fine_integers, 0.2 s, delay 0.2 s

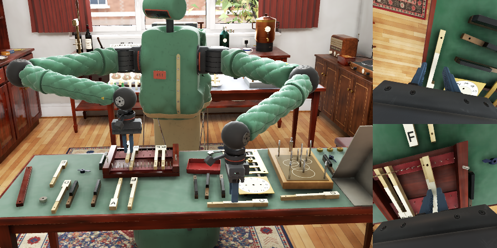R 661 -89 881, 0 0 -100, 15 -99 0, 11. L 913 320 843, 0 0 -100, -99 -12 0, 40. Base. Camera 2026 288 1490, -93 -10 -34, -10 99 -1
66108,-8925,88092,-31307,-2376,56,1100,91276,31952,84266,-23538,20802,-2,4001,0,0,0

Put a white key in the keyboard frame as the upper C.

66193,-8948,87843,-31321,-2245,62,1,91260,31968,84294,-23537,20800,-9,4001,-2,-2,1
